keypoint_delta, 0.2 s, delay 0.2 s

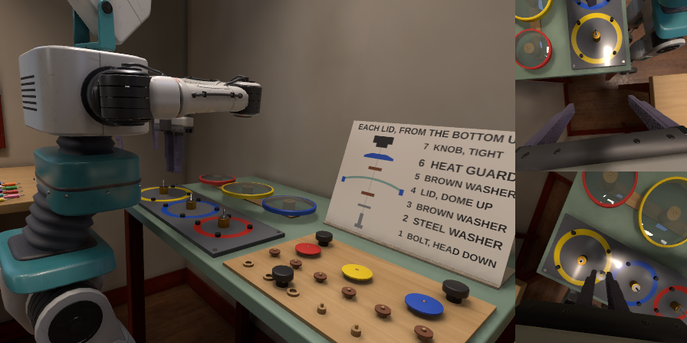R -263 206 1036, 0 100 -1, 85 -1 -52, 23. L -453 173 1253, 11 99 -13, -73 0 -68, 128. Base. Camera 308, 1 19 98, 100 -4 0

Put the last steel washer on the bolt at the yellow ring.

R459500545503500501494501504 L500500500500500500500500500 B500500500
